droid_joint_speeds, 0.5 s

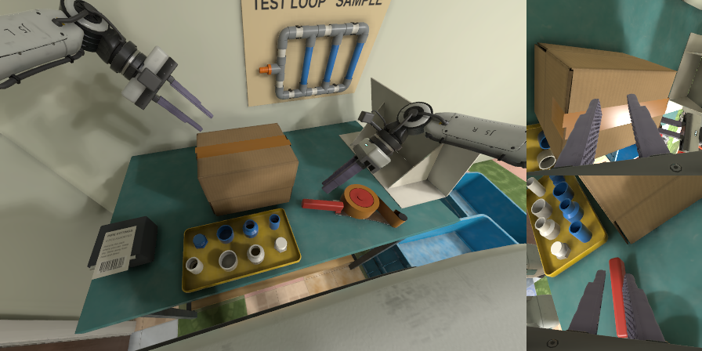R joints 68 78 -81 100 -57 69 -38, 405 -285 910, -2 63 -78, 74 -51 -43, 24. L joints 104 17 -107 45 -35 79 40, 600 39 1065, -9 -61 -79, 33 -76 55, 35. Torso joints 374. Base. Head -14 50. Camera 144 -18 1339, 62 -16 -77, -24 -97 0

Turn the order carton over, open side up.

[0.04, -0.32, 0.00, -0.51, 0.26, 0.33, 0.42, 0.81, -0.12, 0.31, -0.04, 0.17, 0.31, -0.04, 0.22, 0.73, -0.002, 0.000, 0.000, 0.000, 0.00, 0.00]
